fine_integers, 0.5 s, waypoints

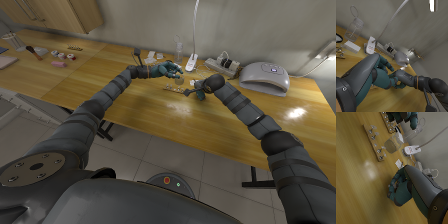R 574 -13 754, 11 -18 -98, 86 50 0, 0, tips 17 35 107, 19 52 108, 6 43 73, -10 40 65, -21 39 58. L 570 112 876, -17 -98 -14, -99 17 1, 10, tips 16 -28 124, 15 -64 125, 6 -43 74, -10 -40 66, -21 -39 60. Camera 123 23 1223, 53 17 -83, 31 -95 0
57444,-1258,75373,14715,25596,-1514,0,1726,3540,10685,1911,5162,10786,647,4335,7252,-966,4037,6461,-2089,3914,5817,57030,11191,87634,11746,-13902,10158,1032,1555,-2847,12414,1501,-6427,12546,637,-4332,7417,-985,-4009,6626,-2146,-3944,5994

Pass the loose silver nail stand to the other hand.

57046,158,82124,9317,27917,-926,0,1730,3658,10646,1930,5031,10774,638,4338,7281,-972,4043,6505,-2060,3915,5808,57020,11187,87641,11747,-13902,10157,1029,1546,-2871,12410,1517,-6453,12533,627,-4333,7475,-990,-4055,6610,-2125,-3946,6006
